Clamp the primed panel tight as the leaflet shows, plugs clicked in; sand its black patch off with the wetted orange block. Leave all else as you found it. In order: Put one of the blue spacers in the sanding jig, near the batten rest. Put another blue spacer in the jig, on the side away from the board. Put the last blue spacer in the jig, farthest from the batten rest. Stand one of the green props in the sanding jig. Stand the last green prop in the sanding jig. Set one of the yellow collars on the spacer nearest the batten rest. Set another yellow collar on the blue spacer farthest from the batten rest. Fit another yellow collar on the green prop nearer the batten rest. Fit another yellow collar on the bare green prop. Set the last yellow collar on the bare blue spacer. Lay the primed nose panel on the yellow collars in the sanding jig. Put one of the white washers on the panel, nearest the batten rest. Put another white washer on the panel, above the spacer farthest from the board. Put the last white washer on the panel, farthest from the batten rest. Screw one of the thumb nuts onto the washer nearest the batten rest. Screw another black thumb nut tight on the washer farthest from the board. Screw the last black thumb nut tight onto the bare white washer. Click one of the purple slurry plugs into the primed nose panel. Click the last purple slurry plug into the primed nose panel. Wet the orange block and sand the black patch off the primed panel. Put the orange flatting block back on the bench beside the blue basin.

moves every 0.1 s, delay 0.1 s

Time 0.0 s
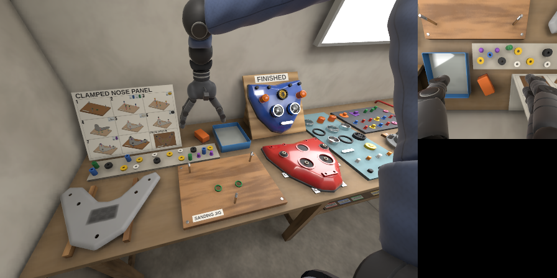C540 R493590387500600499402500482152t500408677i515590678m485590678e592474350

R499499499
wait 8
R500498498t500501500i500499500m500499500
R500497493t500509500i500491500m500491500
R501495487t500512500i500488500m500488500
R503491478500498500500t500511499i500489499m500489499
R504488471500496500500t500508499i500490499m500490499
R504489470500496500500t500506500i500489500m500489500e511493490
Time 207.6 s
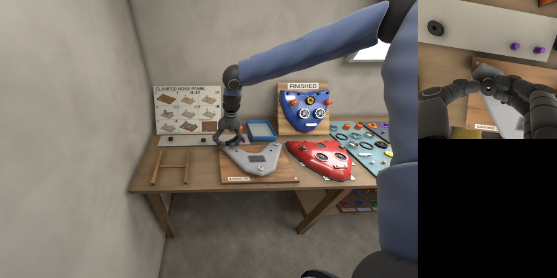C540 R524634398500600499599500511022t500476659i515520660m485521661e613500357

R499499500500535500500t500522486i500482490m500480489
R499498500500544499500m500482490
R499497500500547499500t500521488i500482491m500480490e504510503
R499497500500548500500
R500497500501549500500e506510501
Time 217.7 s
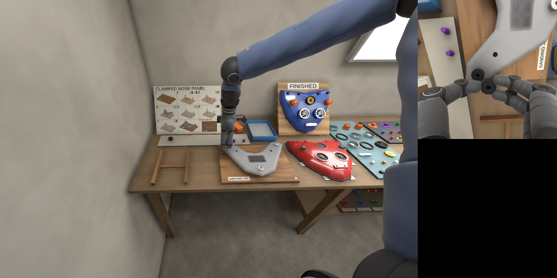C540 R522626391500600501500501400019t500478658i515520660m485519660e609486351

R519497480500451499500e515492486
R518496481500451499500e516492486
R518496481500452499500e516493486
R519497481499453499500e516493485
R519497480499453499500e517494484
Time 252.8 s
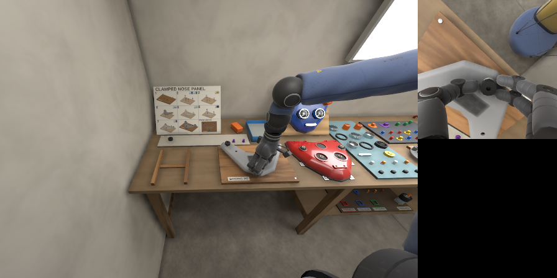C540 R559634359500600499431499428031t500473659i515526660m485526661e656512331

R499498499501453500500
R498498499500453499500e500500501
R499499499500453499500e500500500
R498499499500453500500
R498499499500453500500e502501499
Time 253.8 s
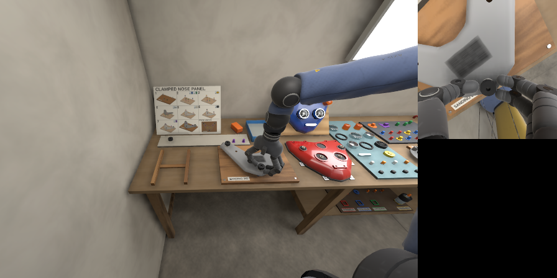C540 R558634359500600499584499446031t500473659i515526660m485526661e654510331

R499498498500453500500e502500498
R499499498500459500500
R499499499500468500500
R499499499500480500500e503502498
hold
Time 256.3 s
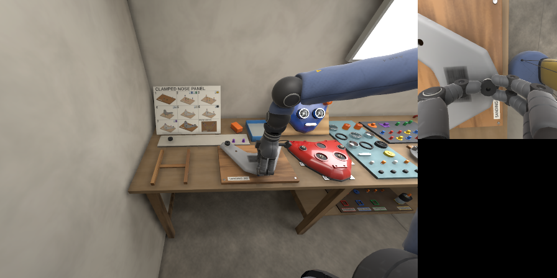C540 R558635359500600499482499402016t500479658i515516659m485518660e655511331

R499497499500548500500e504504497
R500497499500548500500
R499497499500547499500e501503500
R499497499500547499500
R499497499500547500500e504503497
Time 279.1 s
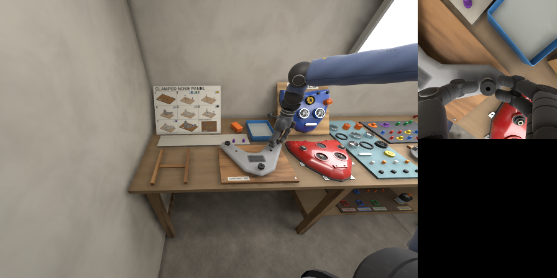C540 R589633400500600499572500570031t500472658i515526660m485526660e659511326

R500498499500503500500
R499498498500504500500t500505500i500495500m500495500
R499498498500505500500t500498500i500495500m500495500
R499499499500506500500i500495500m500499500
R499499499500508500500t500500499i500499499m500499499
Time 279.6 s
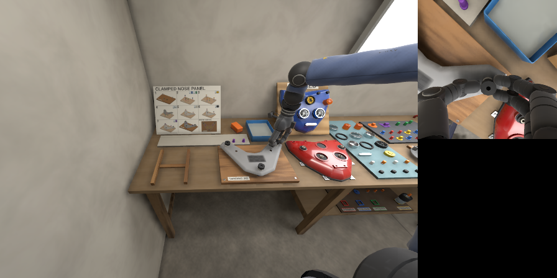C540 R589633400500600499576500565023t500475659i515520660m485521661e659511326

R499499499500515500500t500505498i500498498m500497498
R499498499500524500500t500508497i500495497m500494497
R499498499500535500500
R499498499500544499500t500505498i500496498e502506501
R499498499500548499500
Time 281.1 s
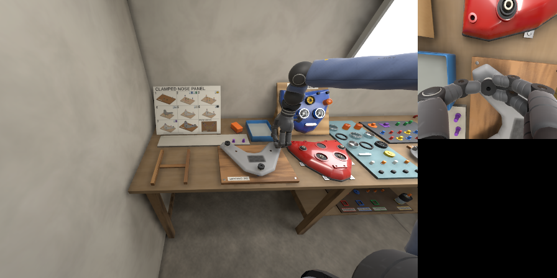C540 R590634401500600499498499400018t500478658i515518660m485520660e662520326

R499498499500549500500
R500498499500549500500
R500498499500549500500e502506500
R499498499500550499500
R499498499500549499500e500505502
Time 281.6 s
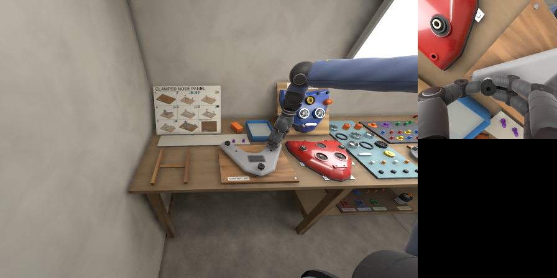C540 R590633400500600499419500441018t500478658i515518660m485520660e664523326

R499498499500548500500
R499498499500547500500e502506500
R500498499500547500500
R499498499500547500500e501503500
R499499499500547500500
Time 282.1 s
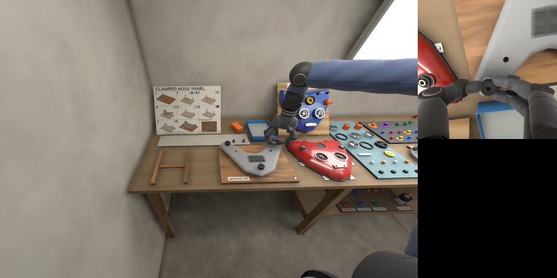C540 R590634400500600499403500526018t500478658i515518660m485520660e665525326

R499498499500547500500
R499498499500547500500e501504500
R499499499500547500500
R499498499500547500500
R500498499500547500500e500505501
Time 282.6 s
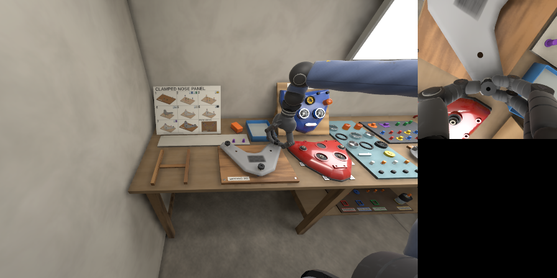C540 R590634400500600500459500591018t500478658i515518660m485519660e665527326

R499499499500546500500
R499498499500545500500e500500500
R499498499500537500500e498492500
R499498499500528500500e497490500
R500498499500515500500
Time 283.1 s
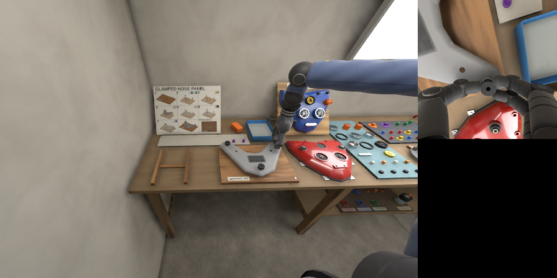C540 R589634400500600499534500594018t500478658i515518660m485519660e664526326

hold
hold
R499498499500500500500
hold
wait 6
R500498499500498500500m500493497
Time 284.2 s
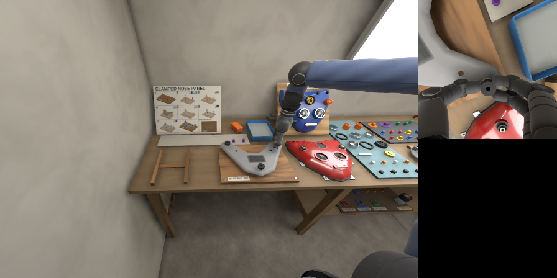C540 R589633400500600499542501591018t500478658i515518660m485519660e664524326

R500498499500495500500t500503499i500497499m500497499
R500498499500489500500t500499500i500501500m500501500
R500499499500482500500t500498500i500502500m500502500
R500499499500469500500t500498500i500503500m500503500e500500500
R500499499500458500500t500497500i500504500m500504500
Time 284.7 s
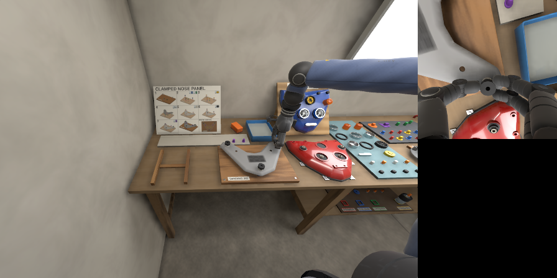C540 R589633400500600499527501596021t500476658i515519660m485520660e664525326

R500498499500453500500t500496500i500507500m500505500e500497499
R500498499500452500500t500497500i500505500
R500497499500452500500t500499500e500496499
R500498498500452500500
R499498499500452500500e500497499
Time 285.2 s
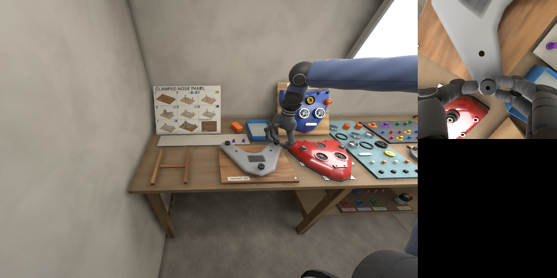C540 R590633400500600499438501579032t500472658i515526660m485526660e663522326

R500499500500452500500
R500498500500452500500e499496500
R499498500500453500500
R499498499500452500500e499496500
R499499499500452500500
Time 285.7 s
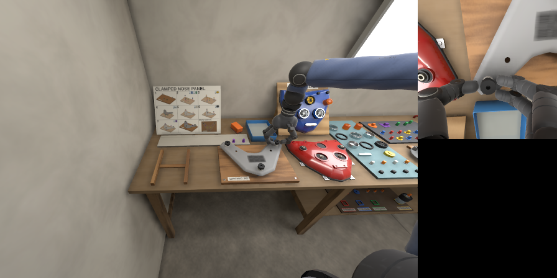C540 R590633400500600499400500501032t500472658i515526660m485526660e663520326

R499498500501452500500e498495500
R499498500501453500500
R499498499500453500500
R498499499500452500500e497497502
R498499500500452500500
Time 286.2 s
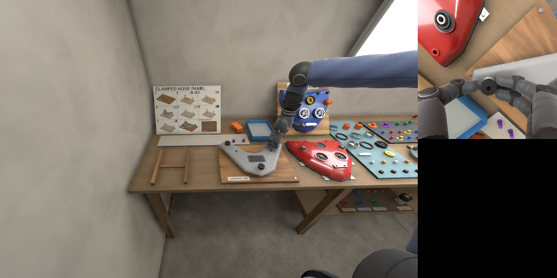C540 R590633401500600499437500422032t500472658i515526660m485526660e662517326

R499498499500452500500e497494501
R499498499500452500500
R498498499500452500500e498494500
R498498499500453500500
R498497499501452500500
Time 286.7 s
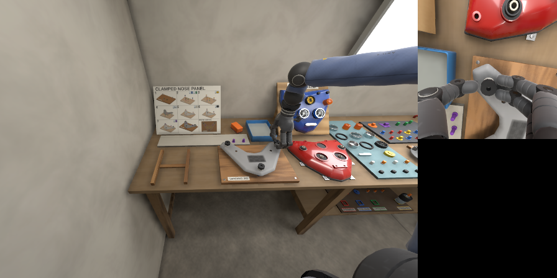C540 R589634401500600499522499403032t500472658i515526660m485526660e660514326

R499498498501452500500e499495499
R499499498500453500500
R498498498500453500500e497493500
R499499498500452500500
R499498498500452500500
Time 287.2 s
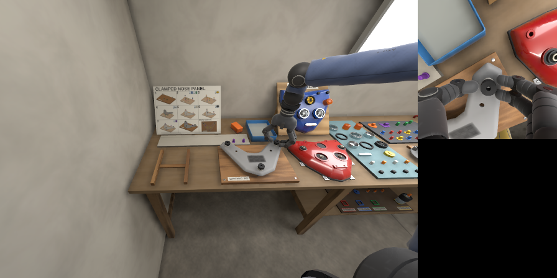C540 R589634400500600499586499448032t500472658i515526660m485526660e659510326

R499499498500452500500e498495500
R499498498500452500500
R499497498500452500500e497493500
R499498498500455500500
R499499498500463500500e505510500
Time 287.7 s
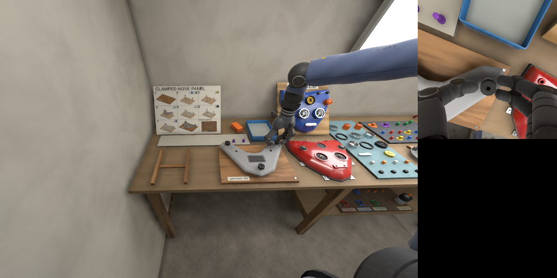C540 R589633400500600499590500543032t500472658i515526660m485526660e657506326

R500499499500474500500e510521500
R501499499500487500500
hold
hold
R498498498500500500500
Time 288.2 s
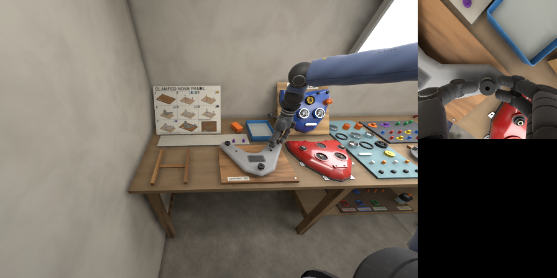C540 R589633400500600499572500570032t500472658i515526660m485526660e659510326

hold
R500499499500501500500t500506500i500495500m500495500
R499499499500502500500e503508501
R499498499500503500500t500505500i500495500m500495500e505511500
R499498499500504500500t500498500i500495500m500495500e505513501
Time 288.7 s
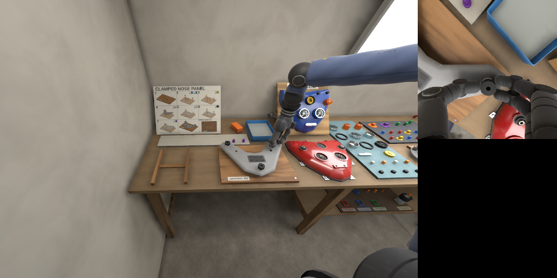C540 R589634400500600499573501569023t500477658i515522660m485522660e659511326

R499498499500505500500i500495500m500495500e504512501
R499499499500506500500t500499500i500499500m500499500
R499498499500510500500t500504498i500498498m500498498
R498498498500517499500t500507497i500496497m500495497
R498499498500526499500t500508496i500494497m500493496
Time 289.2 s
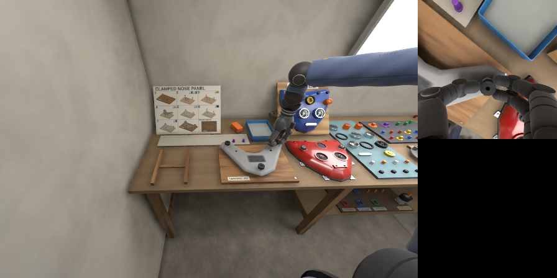C540 R589633400500600499582501557021t500476658i515519660m485520660e661515326

R499498499500538500500e502505500
R499498499501546500500t500507498i500493498m500492497
R499498499501549500500
R499498500500549500500e502507501
R499498500500549500500i500493497
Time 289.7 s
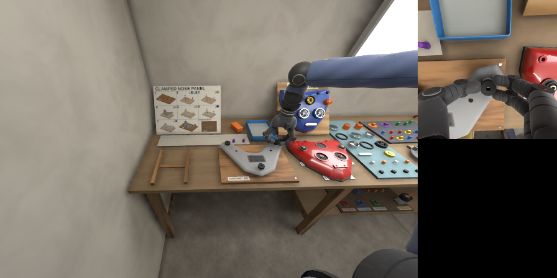C540 R589633400500600500599500484018t500478658i515518660m485519660e662518326

R499498500500549500500e501506501
R499499500500549500500
R499498500500549500500
R499498500500547500500e500502501
R499499499500546499500e499497501
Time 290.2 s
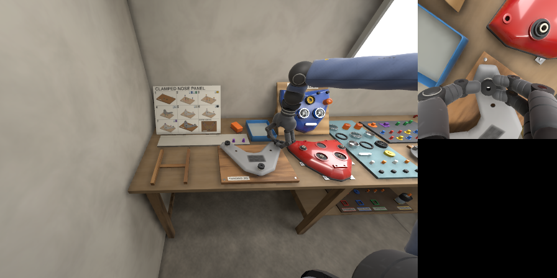C540 R589633401500600499548500412018t500478658i515518660m485519660e663520326

R499498499500546499500
R500498500500547500500e501504500
R500499500500548500500
R500498499500549499500
R500498499500549500500e502506500
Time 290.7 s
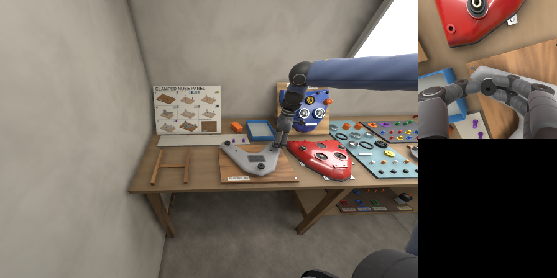C540 R590634401500600499463499407018t500478658i515518660m485519660e663521326

R499499500500549500500
R499498499500549500500
R500498499500549500500e501505500
R500499499500549500500
R499498499500548500500
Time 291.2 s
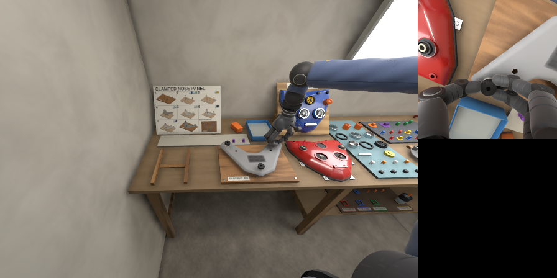C540 R590634400500600500404500474018t500478658i515518660m485519660e664524326

R500499499500547500500e501506501
R500499499500547500500
R499498499500547500500e500504501
R499499499500547500500
R499499499500546500500
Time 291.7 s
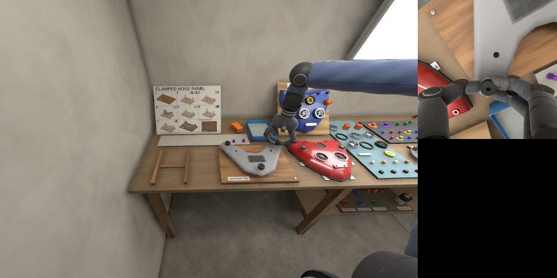C540 R590634400500600500418500558018t500478658i515518660m485519660e665526326

R499498499500546500500e500503501
R499499499500547500500
R499499499500547500500
R499499499500547500500e502506500
R499499499500546500500e500500500
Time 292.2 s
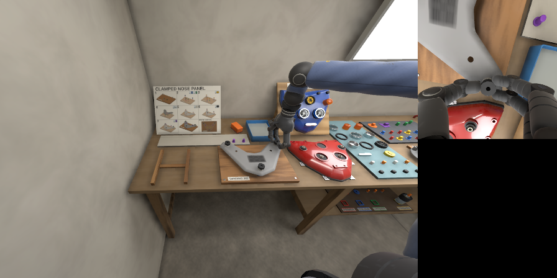C540 R590634400500600500492500600018t500478658i515518660m485519660e665528326

R499498499500538500500e499496500
R499498499500528500500
R500499499500515500500
hold
Rt500506497i500495497m500493497
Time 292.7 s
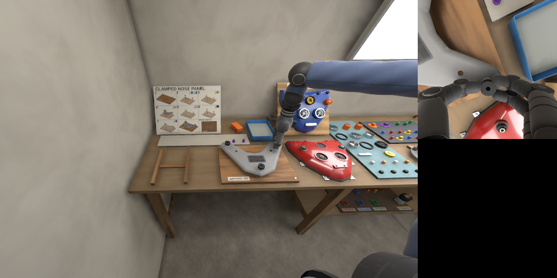C540 R589634400500600499542501591018t500478658i515518660m485519660e665527326

Rt500507497i500494497
Rt500505498i500496498m500495498
R500498498500498500500t500502499i500499499m500498499
R500498498500495500500t500499500i500501500m500501500
R500499499500488500500t500498500i500502500m500502500
R500499499501480500500t500497500i500503500m500503500e501498498
R500498499501467500500t500496500i500505500m500505500
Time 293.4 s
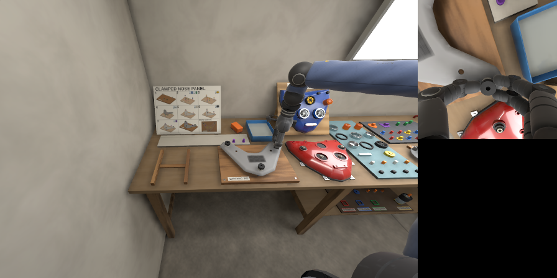C540 R590634400500600499535501594022t500476658i515520660m485520660e665527326

R500498499500457500500t500496500i500506500m500505500
R500498499500453500500t500498500i500504500e500497499
R499498499500452500500
R499498499500452500500t500501500
R500499499500452500500e499498500
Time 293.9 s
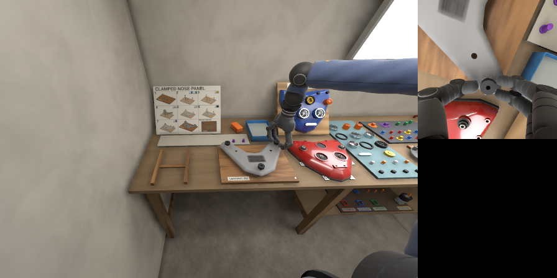C540 R590634400500600500460500592032t500472658i515526660m485526660e664525326

R500499499500452500500
R499498499500452500500
R499498499500453500500e498496501
R499498500500452500500
R499498500500452500500
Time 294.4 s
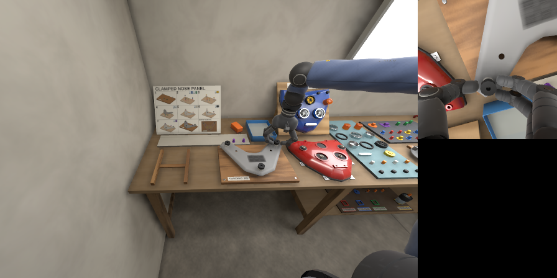C540 R590634400500600499403500526031t500473658i515526660m485526660e664523326

R500499500500452500500e500499500
R500498500500452500500
R499498499501453500500e498495500
R498498499501452500500
R498498499500452500500
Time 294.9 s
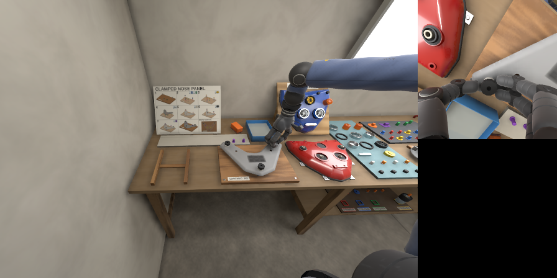C540 R590634400500600499420500441031t500473658i515526660m485526660e663521326

R499499499500452500500e497496502
R499499500500452500500
R498497500501452500500
R498498499500452500500e499497500
R499498498500453500500
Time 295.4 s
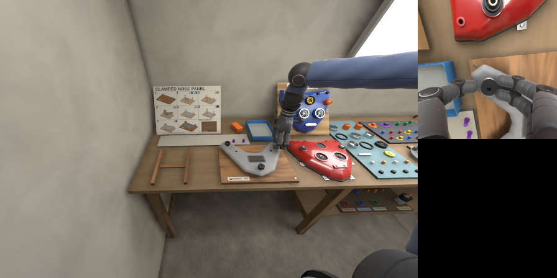C540 R590634401500600499497499400031t500473658i515526660m485526660e662518326

R498498498500452500500e497495501
R499499498500452500500
R498498499501452500500e498494500
R499498498501452500500
R499498498500452500500
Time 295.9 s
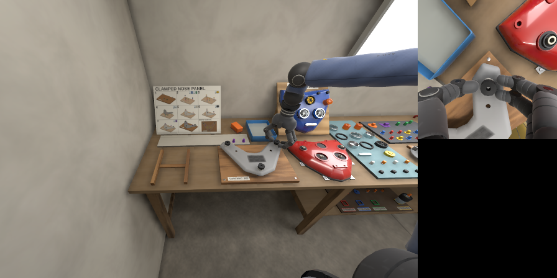C540 R589634401500600499570499429031t500473658i515526660m485526660e661514326

R499498498500453500500e497494500
R499498499500453500500
R499498498500453500500
R499499498500452500500e498496500
R499499498500455500500
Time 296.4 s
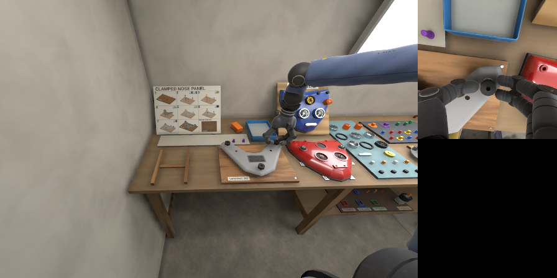C540 R589634400500600499598500519031t500473658i515526660m485526660e659511326

R499498498500464500500e504511501
R500498498500475500500
R500499499500488500500
hold
R498498499500500500500
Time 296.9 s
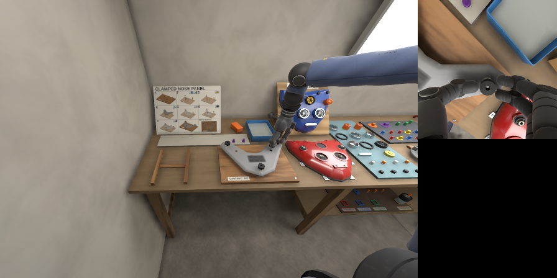C540 R589634400500600499572500570031t500473658i515526660m485526660e660512326

hold
Rt500505500i500495500m500495500
R500499498500502500500
R499498498500504500500i500495500m500495500
R499498499500504500500t500498500i500495500m500495500
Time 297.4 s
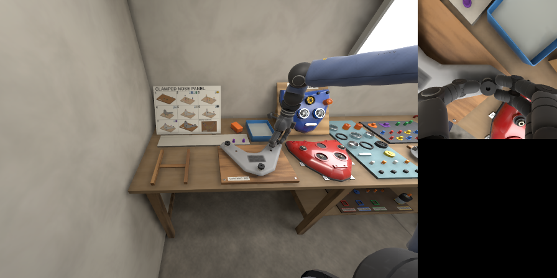C540 R589634400500600499572501569024t500476658i515523660m485523660e660512326

R499499499500505500500i500499500m500495500
R499499499501506500500t500501499i500499499m500498499
R499498499501510500500t500505498i500497498m500497498
R498498498500518500500t500508496i500494497m500494496
R498498499500528500500t500505497i500496498m500496497
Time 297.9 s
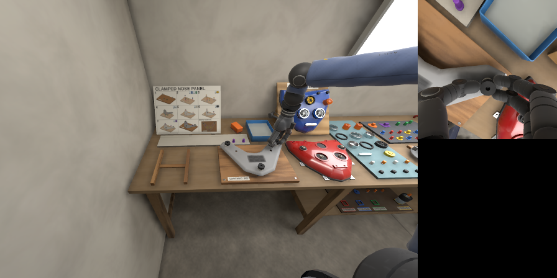C540 R589634400500600500579500562022t500475658i515520660m485520660e661513325

R499498499500538500500t500505498i500495498m500494497e500505502
R499498499500546500500t500506498i500494498m500493498
R499498500500549500500t500507497m500493497
R499498500500549500500i500493498e501507502
R499498500500549500500
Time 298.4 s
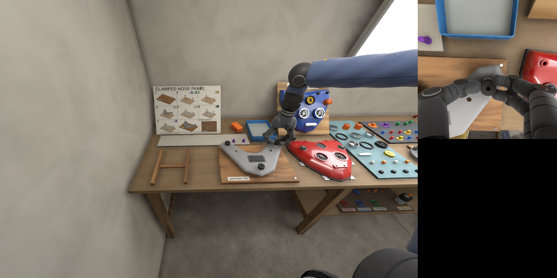C540 R589634400500600500600500492019t500478658i515519659m485519660e661517326

R499498500500549500500m500493497
R499498500500549500500e501506501
R500498500500549499500
R500498500500549499500
R500498500500549500500e501506501
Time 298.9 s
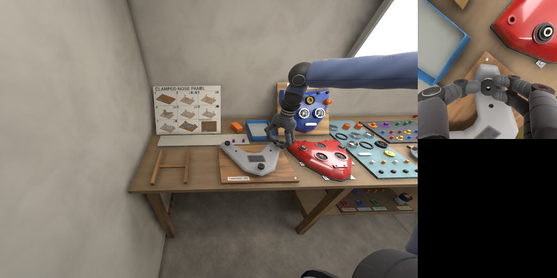C540 R589634401500600500554500416019t500478658i515519660m485519660e662519326

R500498500500549500500
R500498499500549500500
R500498499500549500500e502506500
R500498499500549500500
R500498499500549500500
